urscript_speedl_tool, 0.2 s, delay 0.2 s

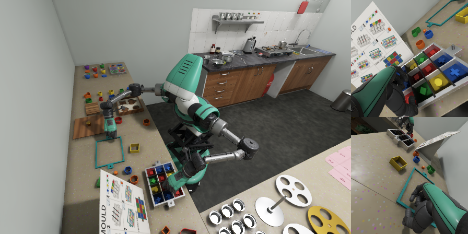R -362 834 761, 1 100 1, 35 1 -93, 9, tips 17 29 106, 18 64 107, 6 43 74, -10 40 66, -21 39 60. L 46 809 403, 0 100 1, 93 0 37, 26, tips 16 -19 107, 16 -75 107, 6 -44 74, -10 -40 66, -21 -39 59. Base. Camera 854, 4 64 77, 100 -7 0

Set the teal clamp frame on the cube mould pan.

speedl(in_tool([0.000, 0.000, 0.000, 0.00, 0.00, 0.00]), a=5) # right
rq_move(231) # right
set_thumb([0.000, 0.000, 0.000]) # right
set_index([0.000, 0.000, 0.000]) # right
set_middle([0.000, 0.000, 0.000]) # right
set_ring([0.000, 0.000, 0.000]) # right
set_little([0.000, 0.000, 0.000]) # right
speedl(in_tool([0.127, -0.156, -0.003, 0.00, 0.00, 0.00]), a=5) # left
rq_move(188) # left
set_thumb([0.000, 0.000, 0.000]) # left
set_index([0.000, 0.000, 0.000]) # left
set_middle([0.000, 0.000, 0.000]) # left
set_ring([0.000, 0.000, 0.000]) # left
set_little([0.000, 0.000, 0.000]) # left
set_base([0.000, 0.000, 0.00])
